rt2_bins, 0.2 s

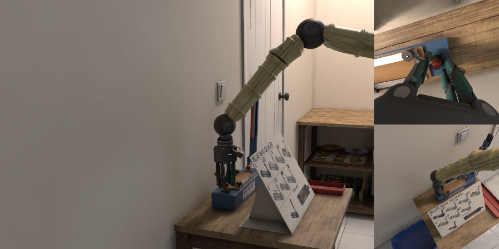R 806 -589 107, 0 0 -100, 96 29 0, 33. Base. Camera 1432 1053 691, -27 -94 -19, -96 28 -3

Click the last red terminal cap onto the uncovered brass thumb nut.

0 128 128 136 128 128 128 179 128 128 128
